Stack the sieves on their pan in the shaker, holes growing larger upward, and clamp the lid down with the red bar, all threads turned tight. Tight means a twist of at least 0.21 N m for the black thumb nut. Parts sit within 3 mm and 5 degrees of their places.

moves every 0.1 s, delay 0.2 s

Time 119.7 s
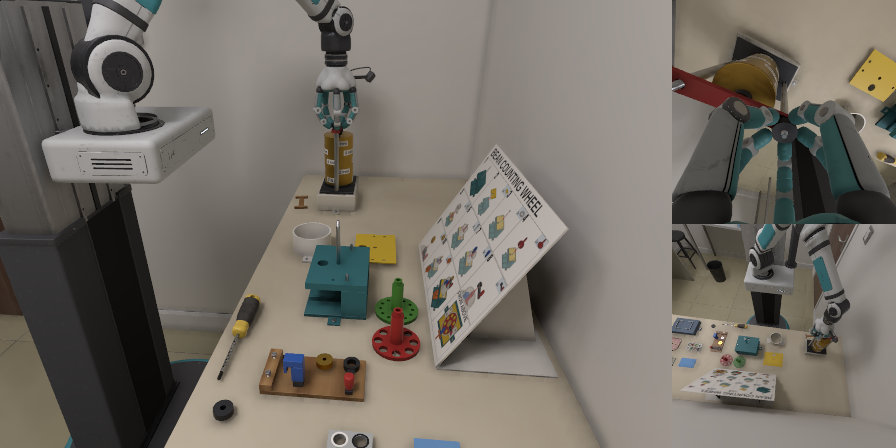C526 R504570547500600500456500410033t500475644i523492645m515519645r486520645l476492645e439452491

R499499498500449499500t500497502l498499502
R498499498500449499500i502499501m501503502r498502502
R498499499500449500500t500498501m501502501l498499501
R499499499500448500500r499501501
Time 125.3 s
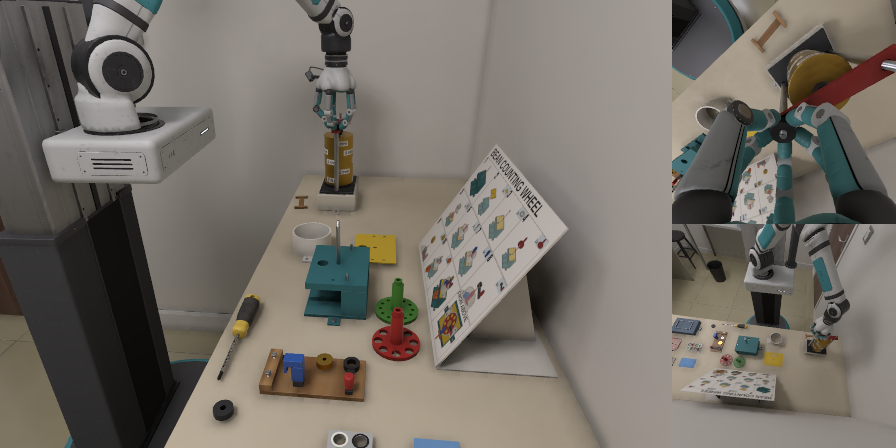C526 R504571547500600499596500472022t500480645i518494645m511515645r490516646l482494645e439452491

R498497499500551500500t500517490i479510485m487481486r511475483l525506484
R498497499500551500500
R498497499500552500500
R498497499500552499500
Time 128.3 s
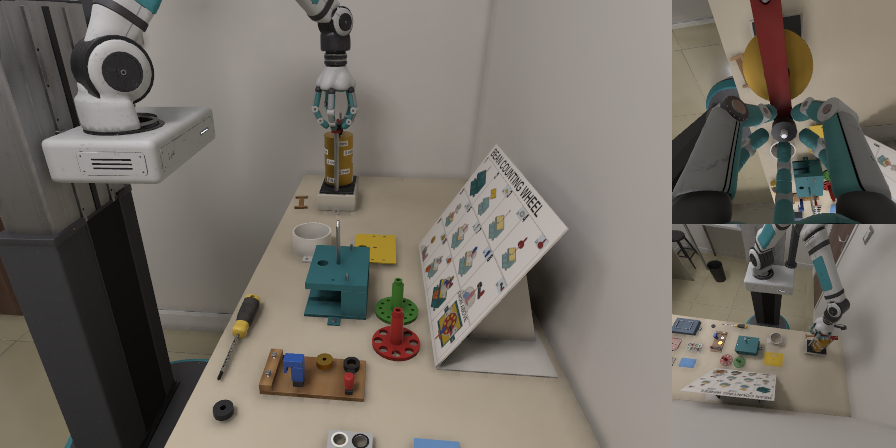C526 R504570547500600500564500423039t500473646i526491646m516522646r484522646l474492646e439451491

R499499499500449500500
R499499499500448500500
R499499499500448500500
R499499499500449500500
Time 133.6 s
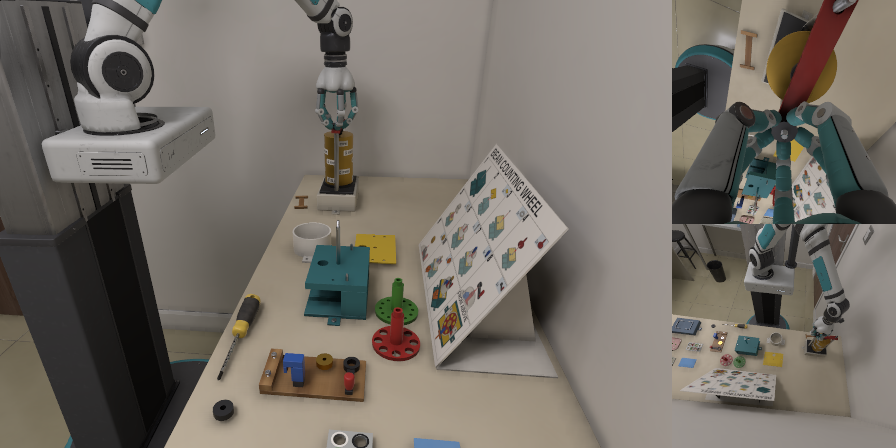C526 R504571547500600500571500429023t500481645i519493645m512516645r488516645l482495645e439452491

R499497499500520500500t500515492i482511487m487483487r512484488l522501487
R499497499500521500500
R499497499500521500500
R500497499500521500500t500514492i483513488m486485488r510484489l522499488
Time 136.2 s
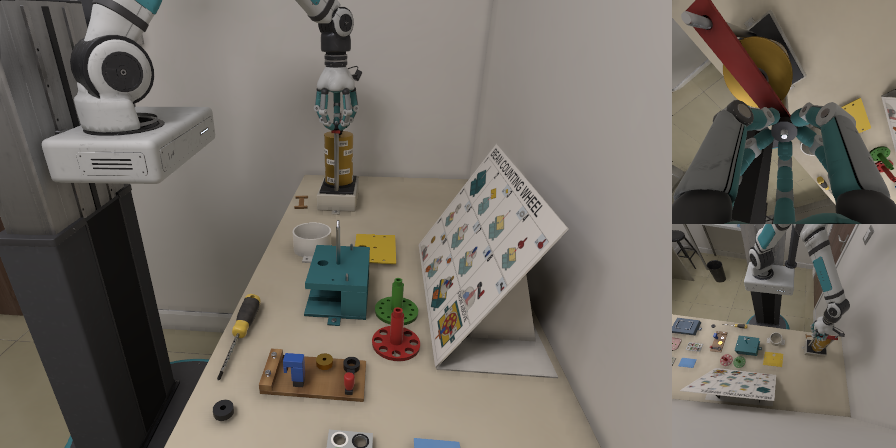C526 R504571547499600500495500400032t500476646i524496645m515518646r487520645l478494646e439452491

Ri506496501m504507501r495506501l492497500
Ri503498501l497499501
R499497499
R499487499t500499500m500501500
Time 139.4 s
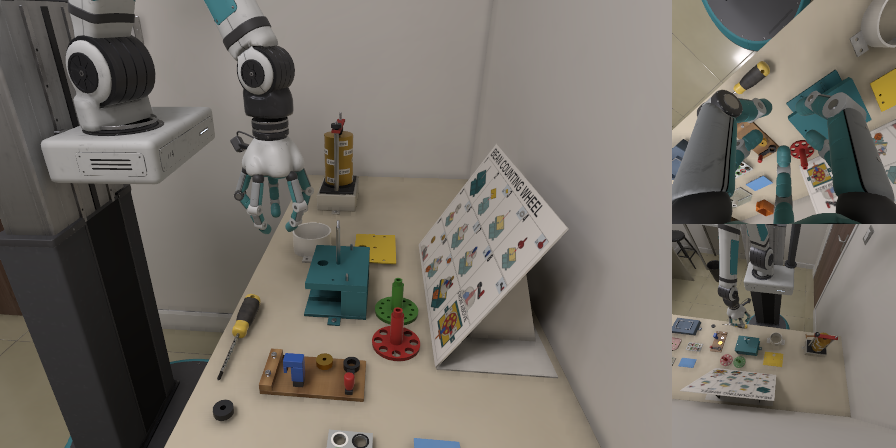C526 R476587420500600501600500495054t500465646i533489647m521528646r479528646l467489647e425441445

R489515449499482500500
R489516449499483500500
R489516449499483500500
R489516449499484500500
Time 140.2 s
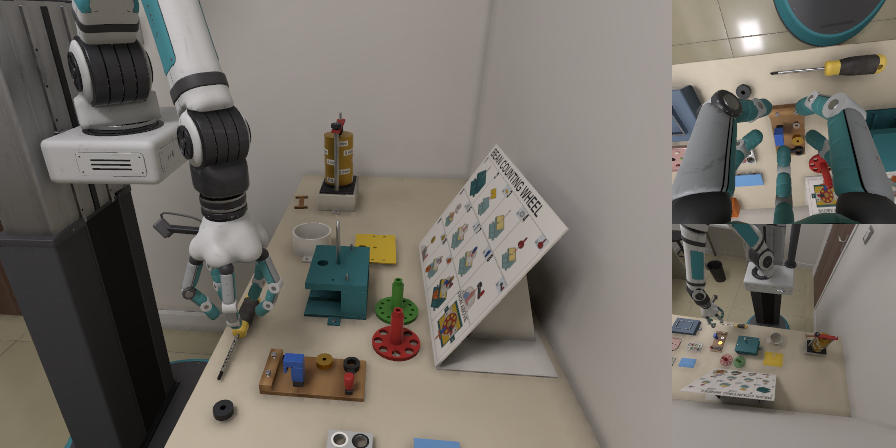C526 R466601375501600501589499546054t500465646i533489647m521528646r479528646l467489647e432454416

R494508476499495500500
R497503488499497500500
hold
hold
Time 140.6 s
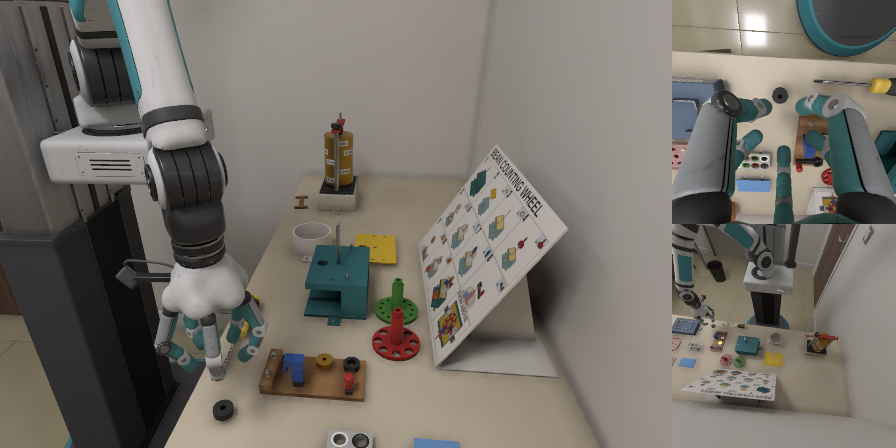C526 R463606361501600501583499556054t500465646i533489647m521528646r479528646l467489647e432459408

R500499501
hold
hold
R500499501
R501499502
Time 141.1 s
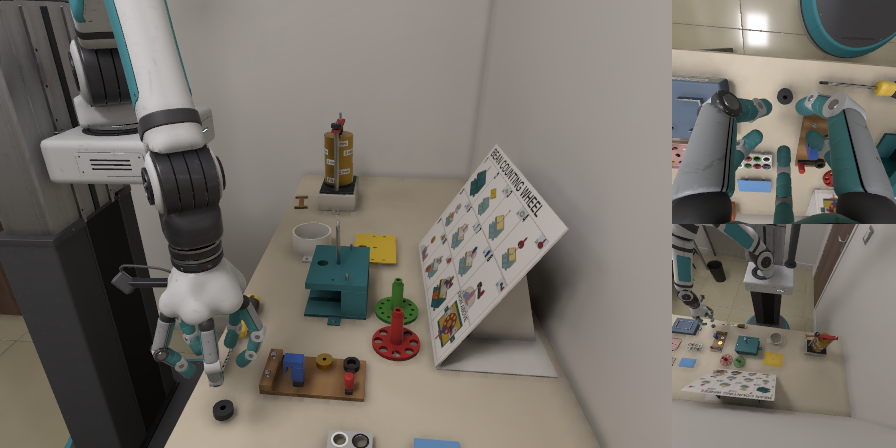C526 R463606360500600500583500556054t500465646i533489647m521528646r479528646l467489647e432459408

hold
hold
hold
R498511501t500502501i496501500m498498501r502498501l504501500
R498524501t500504501i495502500m497497501r503497501l505502500
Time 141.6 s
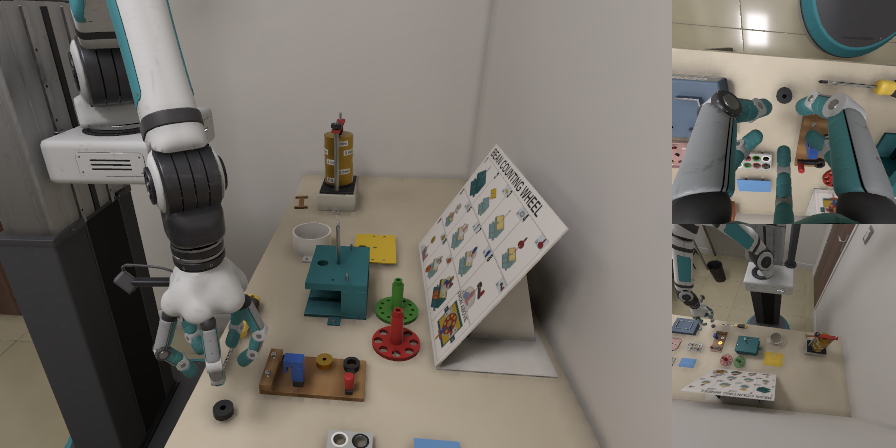C526 R463606361500600500583500556054t500465646i533489647m521528646r479528646l467489647e433459409

R498534501t500504500m497496500r503496500
R498538501t500503498i495502498m497496498r503496498l505502498
R498535501t500509497i488504495m493489495r507490495l512504495
R499527501t500501500i499500500m499499500r500499500l501500500
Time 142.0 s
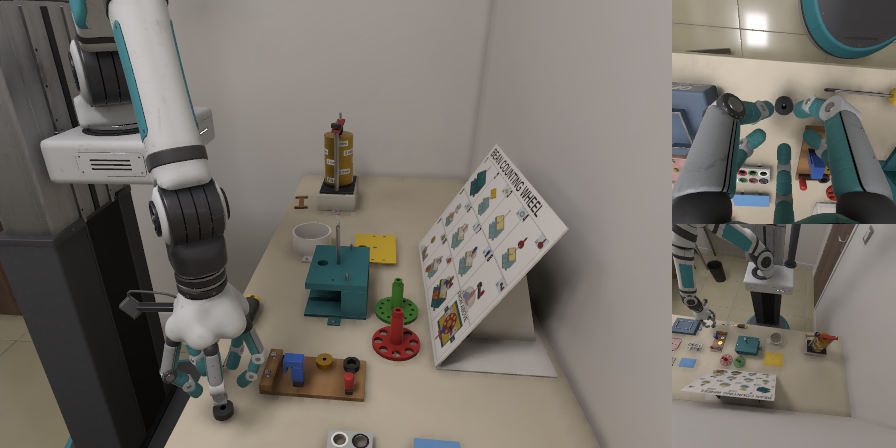C526 R463622361500600500583500556044t500470646i527491646m517524646r483524646l473491646e437468401

R499519501i503499501m501501501l497499501
R499513501
R499506501i503499501l497499501
hold
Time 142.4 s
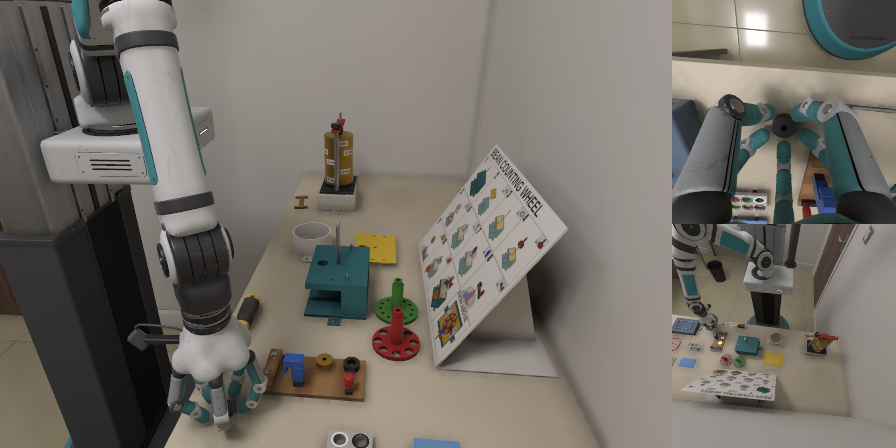C526 R462631361500600500583500556042t500471646i527491646m517523646r483523646l473491646e440475396

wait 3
Rt500503500i497501500m498498500r502498500l503501500
Rt500506500i494502500m496495500r504495500l506502500
Rt500509500i494502500m495492500r503496500l505501500
Rt500504500m498496500r503496500l505502500
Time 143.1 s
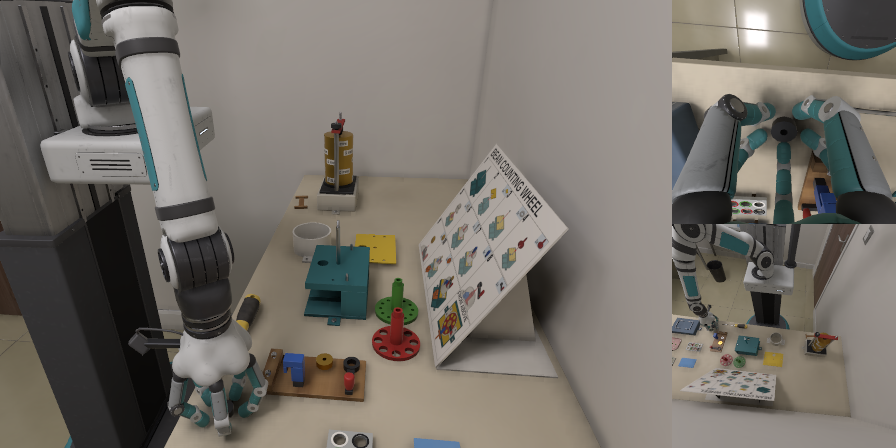C526 R463631361500600500583500556038t500473646i526492646m516522646r484522647l474492647e440475396

Rt500504500i495501500m497496500r503496500l505502500
Rt500501500i499500500m499499500r501499500l501501500
Rt500509496i488504494m492490494r507490494l512504494
Rt500516491i478507486m486481486r513482486l521507486
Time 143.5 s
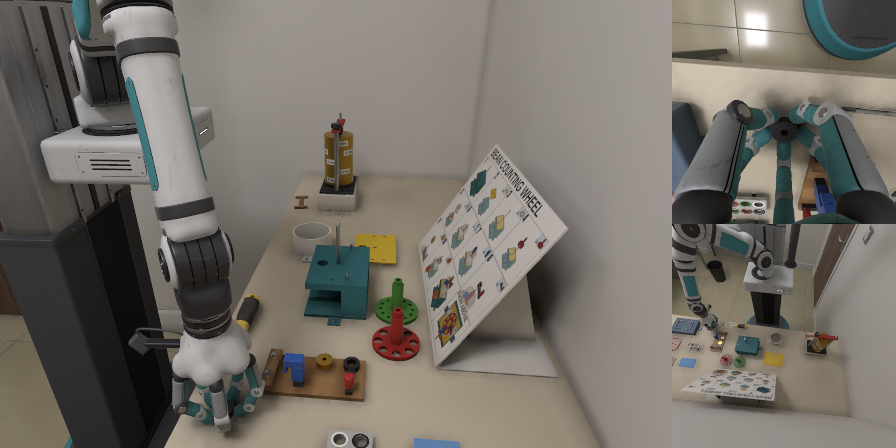C526 R463630361500600500583500556028t500478647i521493647m513517647r487518647l479494647e440475396

Rt500518489i476508484m484479483r515479484l524507484
Rt500517491i479508486m486480485r514481486l522507486
Rt500517491i479508486r514481486l522506486
Rt500517490i478509485m485479484r515480485l523506485
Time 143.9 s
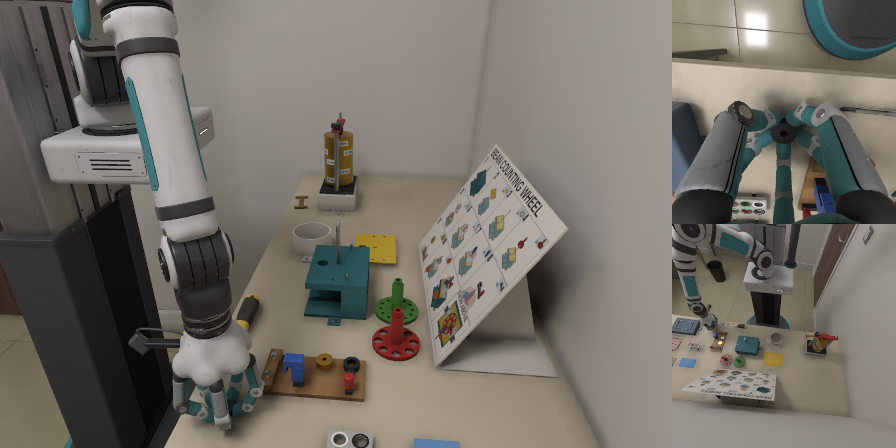C526 R463630361500600500583500556023t500481645i518493645m511515645r488516645l482495645e440475396

hold
hold
R500492501i479509486m485480485r515481486l522506486
R500478501500499500500
R500463504500497500500
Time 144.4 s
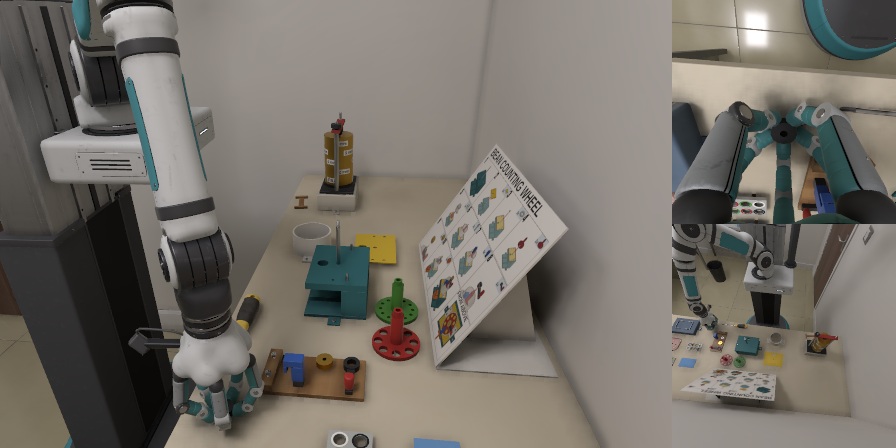C526 R463629361500600500583500556023t500481645i518493645m511515645r488516645l482495645e440474397

R501450509500495500500
R502445516500492500500
R504446525500490501500
R506450533500489501500
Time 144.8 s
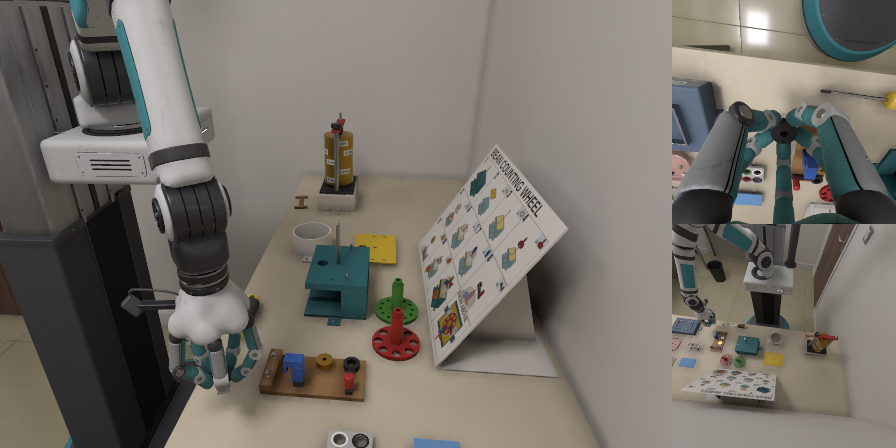C526 R464606366500600500577500564023t500481645i518493645m511515645r488516645l482495645e434459409

R508455540501489500500
R509460546501488500500t500516491i480509487m486480485l522505487
R510465549501487500500
R510470552501487500500
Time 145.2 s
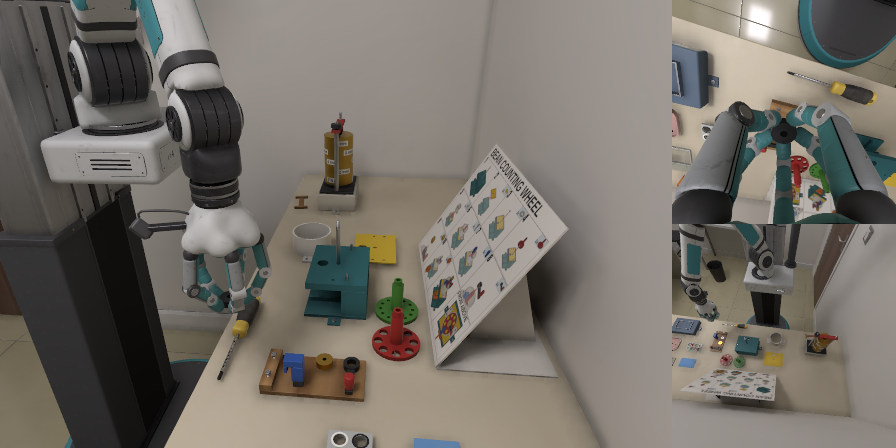C526 R467589382500600499566500575023t500481645i518493645m511515645r488516645l482495645e427445429

R510474554501486500500
R511476555501485500500
R512479556501485500500
R512482557501485500500r514482486l521505487
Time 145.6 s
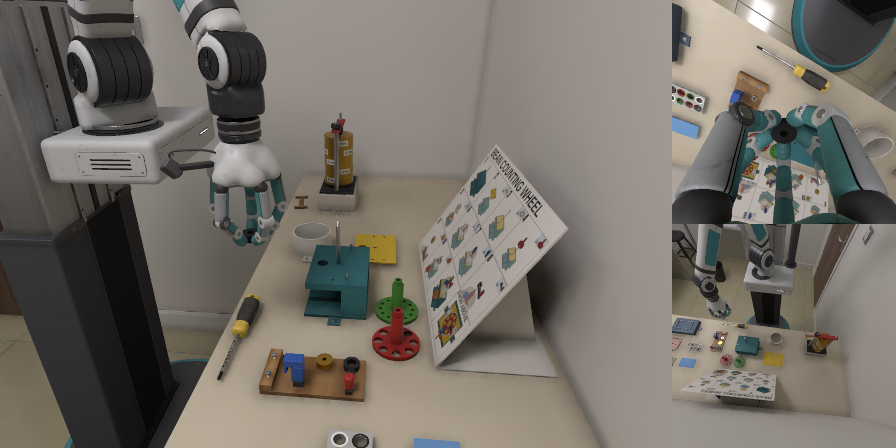C526 R471577405500600499548501588023t500481645i518494645m511515645r488516645l482495645e417439446

R512483558501484500500
R512485558501484500500
R513487558501484500500
R513488559502484500500
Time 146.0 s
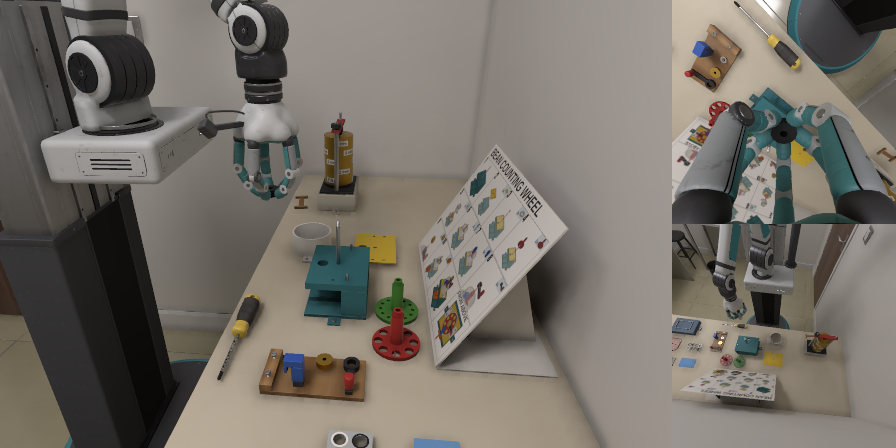C526 R477569431500600499526501597023t500481645i518494645m511515645r488516645l482495645e407437456

R513489559502484500500i481509487
R513490559501483500500
R513491559501483500500
R513492559502484500500
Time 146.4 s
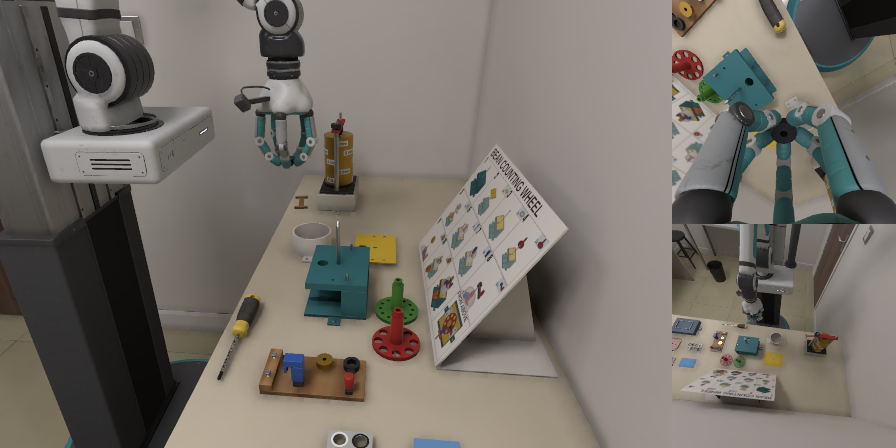C526 R483564461500600498497502600023t500481645i518494645m511515645r488516645l482495645e404436458

R513493560502484500500
R513494560502483500500
R513495560501484500500
R513495560501485500500
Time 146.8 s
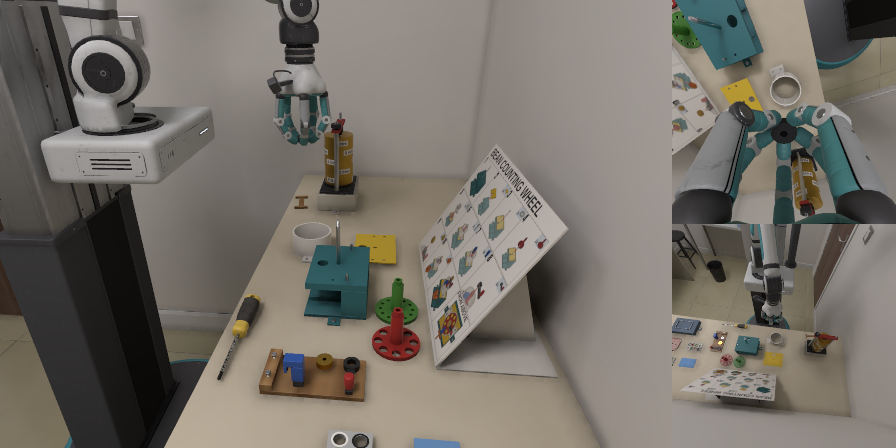C526 R487561484500600499475501597023t500481645i518494645m511515645r488516645l482495645e410437461

R513496560502484500500
R514497560502484500500
R514497560501485500500i481510488
R513498560501486500500
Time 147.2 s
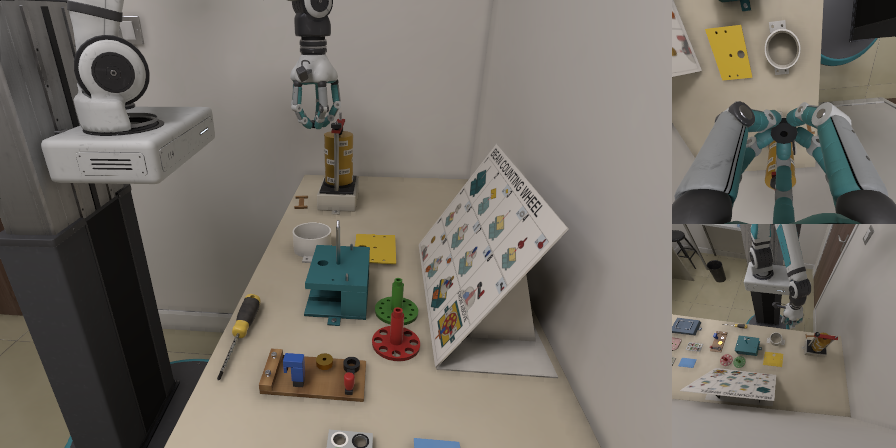C526 R494559514499600499450500587023t500481645i518494645m511515645r488516645l482495645e420439469

R512499560501487499500
R512499560501487499500
R512499559501487500500
R512499559501488500500
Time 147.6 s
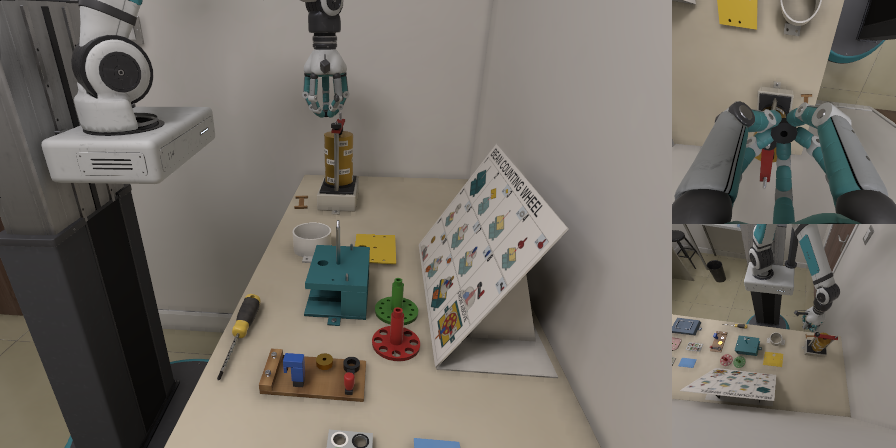C526 R499559541500600499434501575023t500481645i518494645m511515645r488516645l482495645e430445482

R512500559501489500500
R511500555501490500500
R509500549501492500500
R507500538501494500500t500516490r515483487l520504488
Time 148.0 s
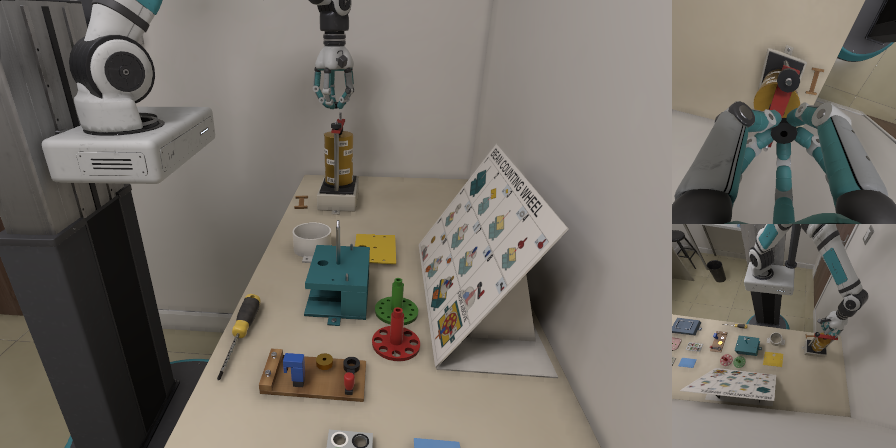C526 R504559564500600499423500564023t500481645i518494645m511515645r488516645l482495645e439455497

R504500524501496499500
R502499512501498499500
hold
R499499499501500500500t500517490i480510487m485479484r515481486l521505487
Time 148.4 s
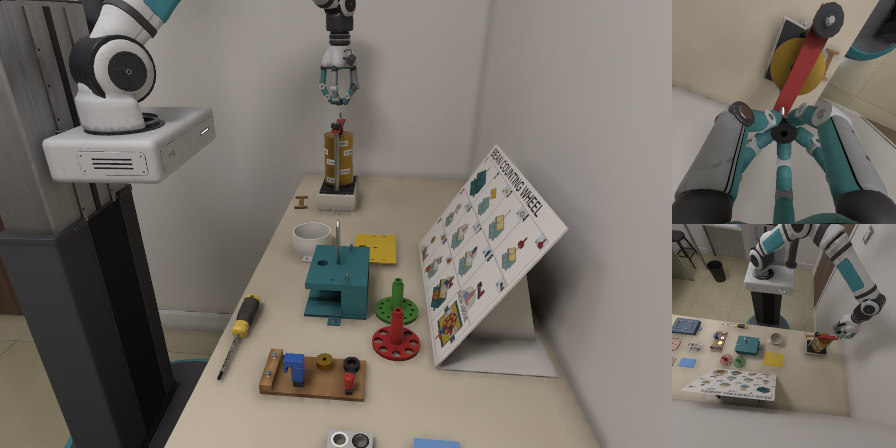C526 R507560577500600499419500559023t500481645i518494645m511515645r488517645l482495645e443462505

R499499499
Rm485478483r515481485l522505486
hold
hold
R498498497
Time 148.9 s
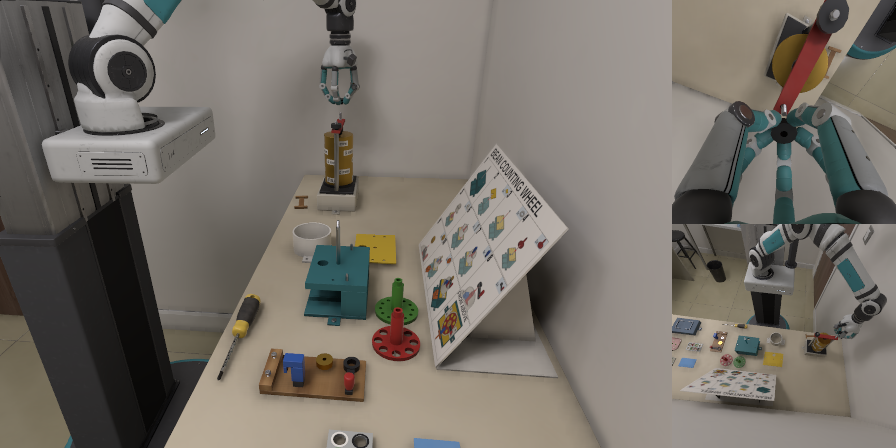C526 R507560577500600500419500559023t500481645i518494645m511515645r488516645l482495645e443462505

hold
hold
hold
R499505499
R499510498
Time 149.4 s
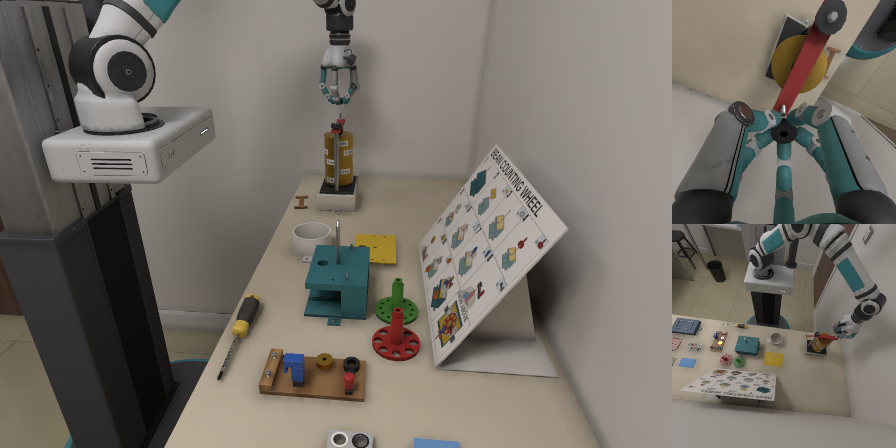C526 R506559576500600500419500559023t500481645i518494645m511515645r488516645l482495645e442461504

R499511498
R500509499500499500500
R499506499500492500500
R499503499500485500500
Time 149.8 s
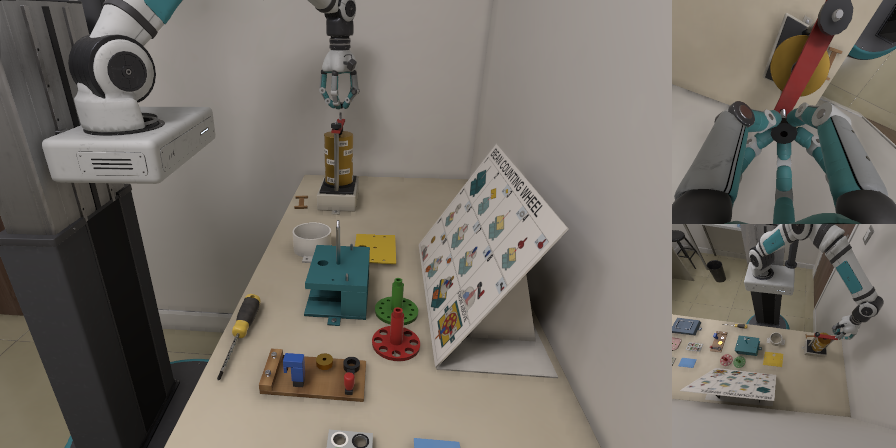C526 R507564576500600500419500558023t500481645i518494645m511515645r488516645l482495645e444463506

R499501499500483500500
R499501499500482499500
R499501499500482499500
R499500499501482500500
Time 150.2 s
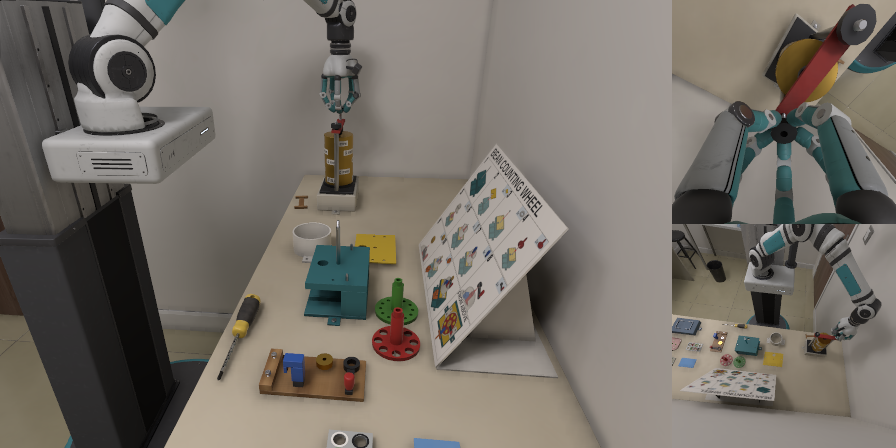C526 R507566576500600500408500539023t500481645i518494645m511515645r488516645l482495645e444463506

R499500499501482500500
R499500499500484500500l521506487
R499500499500490500500
hold
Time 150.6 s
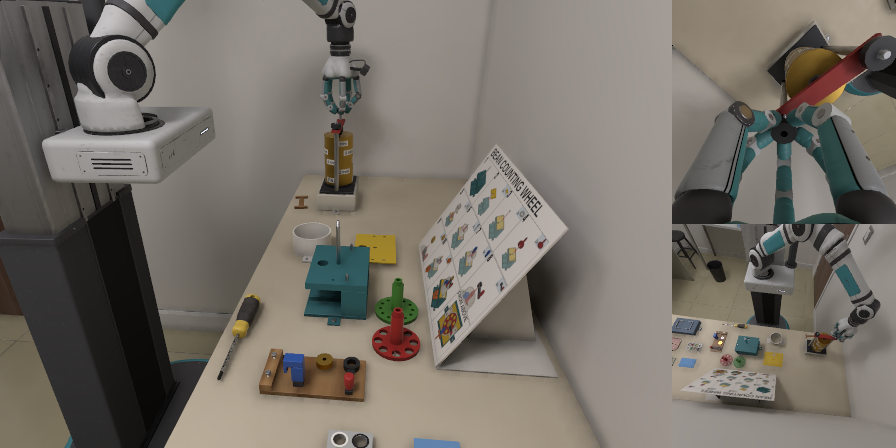C526 R507567576500600500401500513023t500481645i518494645m511515645r488516645l482495645e444464506

hold
hold
R498501499
R498504499
R499506499
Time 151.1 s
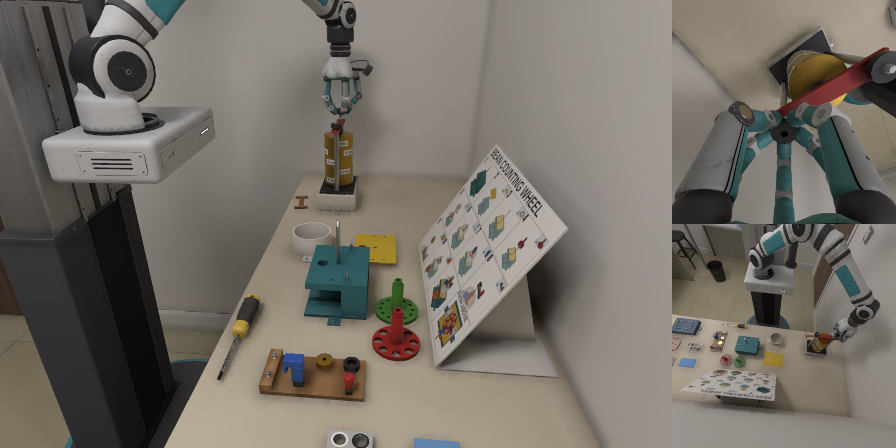C526 R507567576500600500400500507023t500481645i518494645m511515645r488517645l482495645e444464506

R499505499
R499503499500503500500
R499501499500509500500
R499499499500525500500
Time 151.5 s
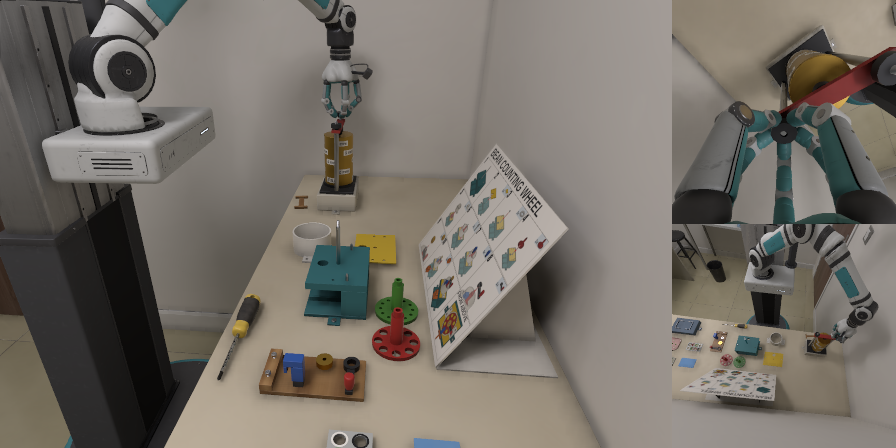C526 R507570576500600500400500508023t500481645i518494645m511515645r488516645l482495645e445465507

R498499499500542500500
R498499499500550500500
R499499499500551500500
R499499499500551500500
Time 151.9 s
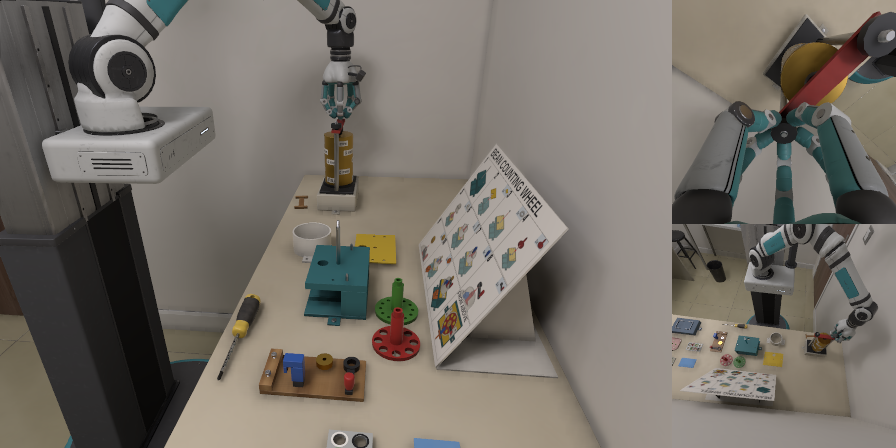C526 R507570576500600500414500552023t500481645i518494645m511515645r488516645l482495645e445465507

R499499499500551500500i481511487r514480485l521504487
R499499499500551500500
R499499499500552500500
R499499499500552500500
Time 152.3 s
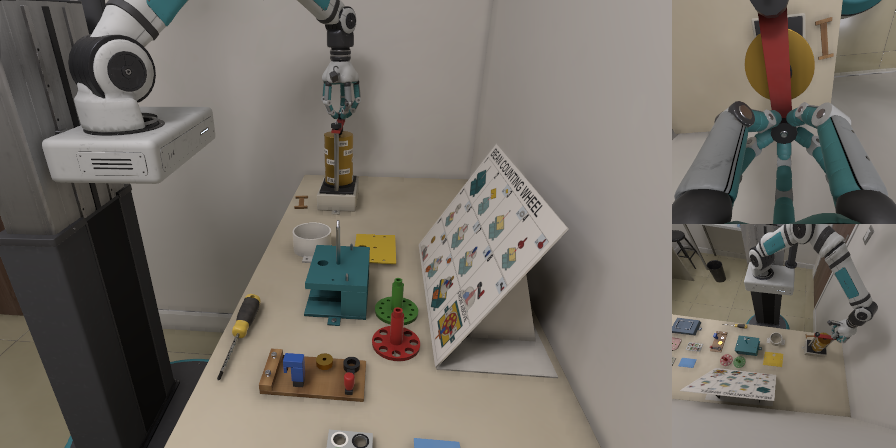C526 R507570576500600500476500597023t500481645i518494645m511515645r488516645l482495645e445465507

R499499499500551500500
R499499499500551500500
R499499499500551500500
R499499499500551500500
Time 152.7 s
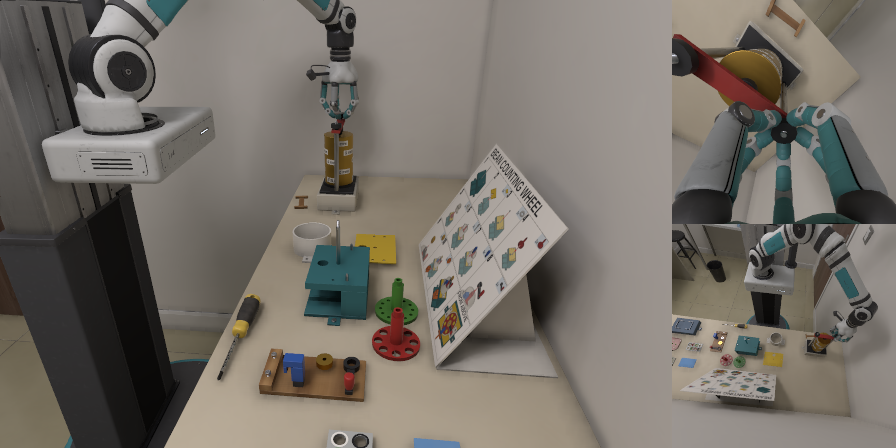C526 R507570576500600500552500585023t500481645i518494645m511515645r488516645l482495645e445465507

R499499499500551500500
R499499499500551500500
R499499498500551500500t499518489m484478482r515481485
R499499498500552500500
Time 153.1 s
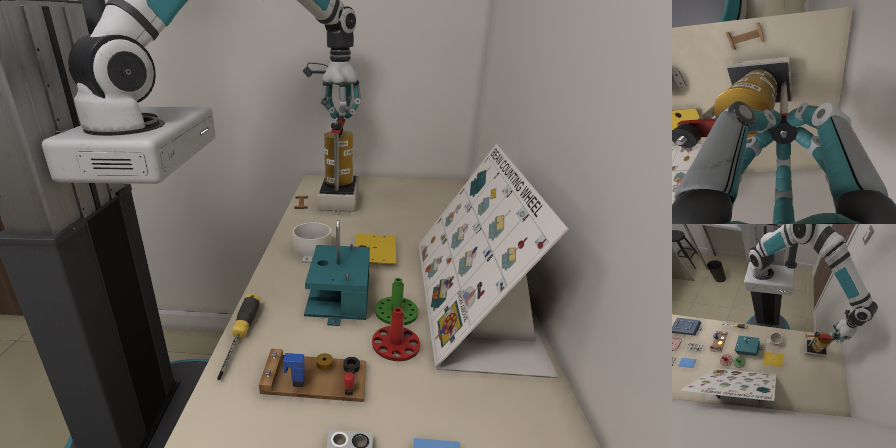C526 R507570576500600500597500523023t500481645i518494645m511515645r488516645l482495645e445465507

R499499498500552500500
R499499498500551500500
R499499498500551500500
R499499498500551500500
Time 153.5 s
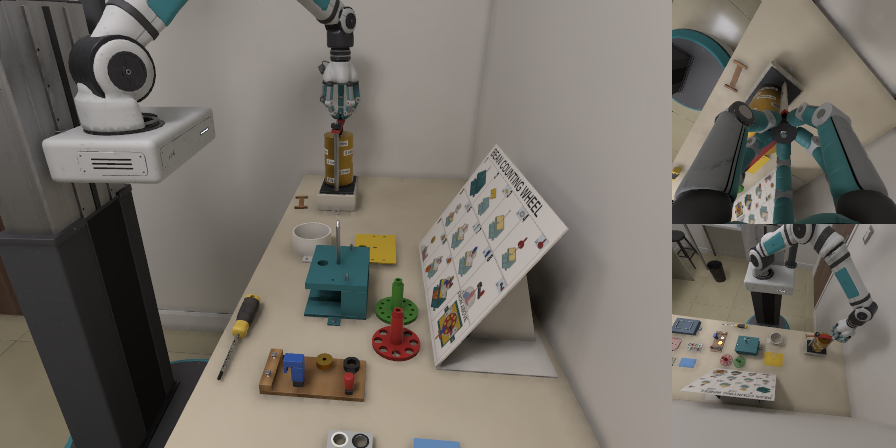C526 R507570576500600500585500447023t500481645i518494645m511515645r488516645l482495645e445465507

R499499498500551500500
R499499498500551500500
R498499498500551500500
R498499498500552500500
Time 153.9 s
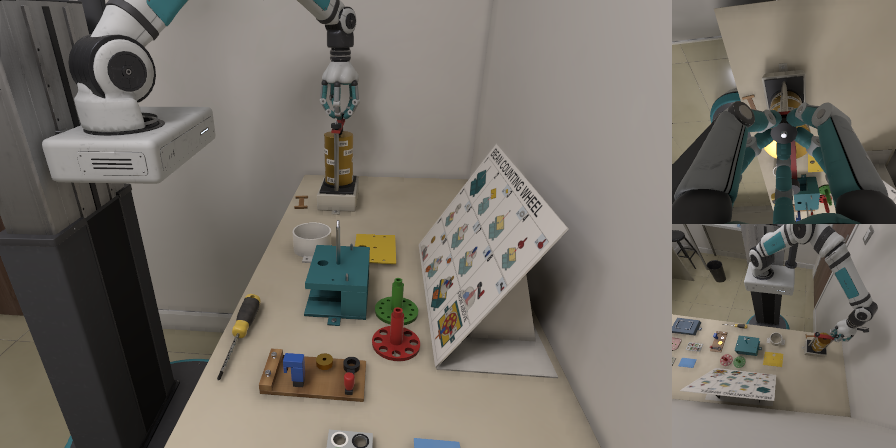C526 R507570576500600500523500403023t500481645i518494645m511515645r488516645l482495645e445465507

R498499498500548500500
R498499499500529500500
R498499499500510500500
hold
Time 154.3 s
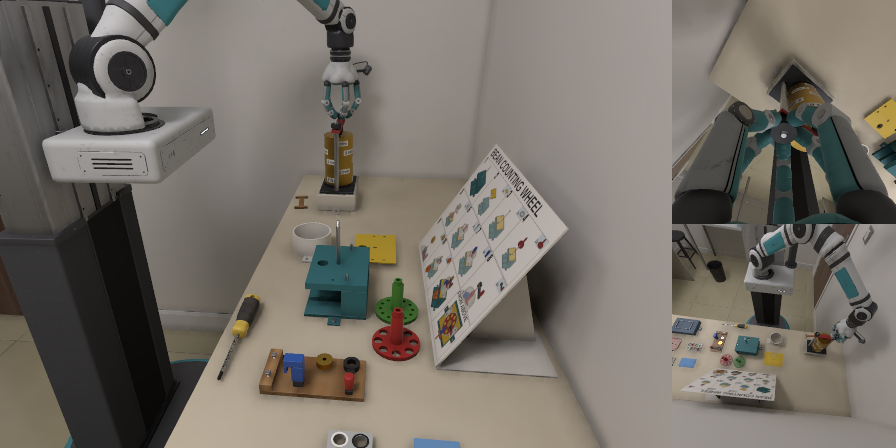C526 R507570576500600500453500412023t500481645i518494645m511515645r488516645l482495645e445465507

hold
Rt499514492i485508491m488483487r512486490l516504491
Rt500505497i495503497m496494496r504495497l506501497
R499499498500499500500t500499500i501500500m500500501r499500500l499500500
Rm500501500
R499500499500499500500m500501500r500501500
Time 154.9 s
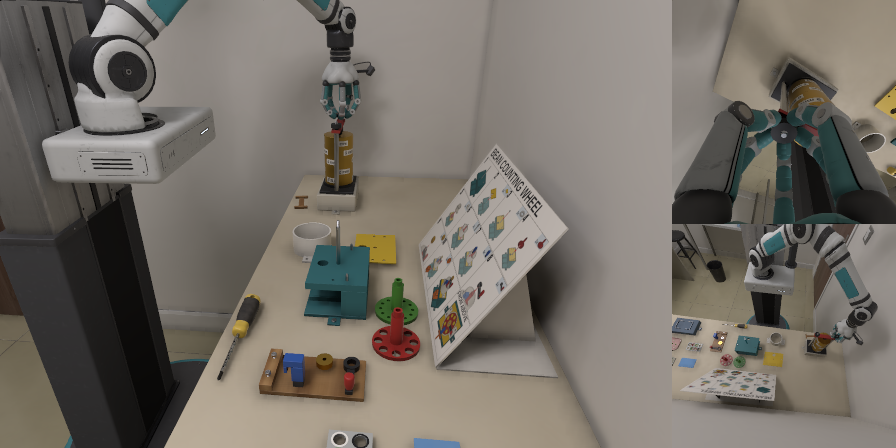C526 R507570576500600500450500413025t500480645i519493645m512516645r487517645l481494645e445465507

R498500499500499500500t500500499i501500500r500501500l500500499
R498499500500497500500t500498500i503500500m502502500r499502500l498499500
R498499500500493500500t500496500i504499500m503504500r497504500l496499500
R499499500500476500500t500496500i504499500r498503500l496499500
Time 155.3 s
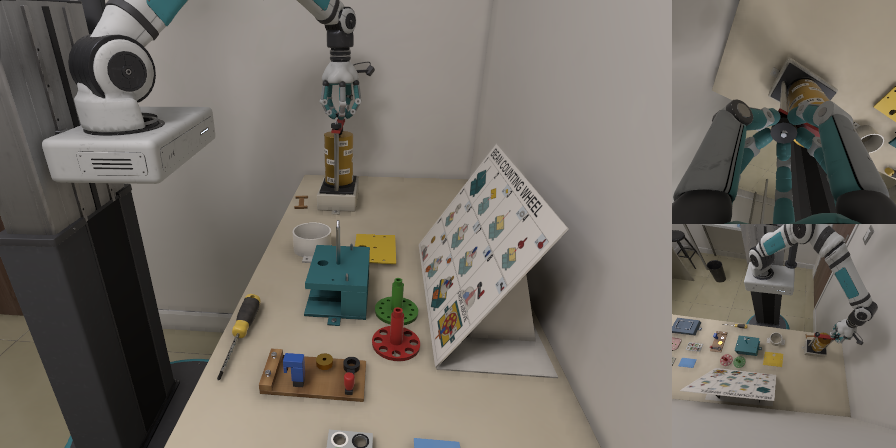C526 R507570576500600500452500412028t500478645i521493645m512517646r486518646l479494645e445465507

R499499499500459500500m502503500l497499500
R499498499500451500500t500498501i502499501m502502501r499501501l497499501
R499498499500450500500t500498501i502499501m502502501r499502501
R499498499501450500500t500498501l498499501
